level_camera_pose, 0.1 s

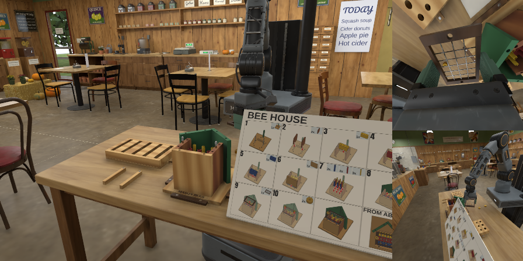R 169 276 859, 0 100 0, -80 0 -60, 83. Base. Camera 468, -1 33 94, 100 3 0
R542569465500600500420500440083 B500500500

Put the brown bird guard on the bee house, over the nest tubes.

R529567459500600500430500429078
